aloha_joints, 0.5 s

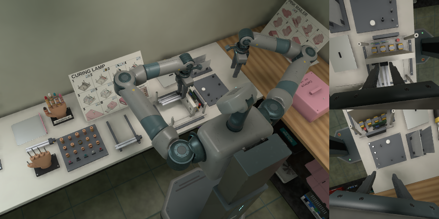R joints 96 68 -78 125 -78 103 -5, 459 -361 189, 0 0 -100, 90 -44 0, 60. L joints 96 13 -92 108 -85 88 5, 501 -39 114, 0 0 -100, -100 0 0, 37. Torso joints 627. Base. Camera -354 589 1464, 49 -30 -82, -47 -88 4
[1.670, 0.219, -1.598, 1.877, -1.481, 1.535, 0.083, 0.29, 1.681, 1.182, -1.370, 2.189, -1.363, 1.792, -0.085, 0.47, 0.627, 0.000, 0.000, 0.000]

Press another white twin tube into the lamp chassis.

[1.692, 0.397, -1.573, 2.067, -1.453, 1.556, 0.097, 0.50, 1.681, 1.181, -1.370, 2.189, -1.363, 1.792, -0.084, 0.47, 0.627, 0.000, 0.000, 0.000]
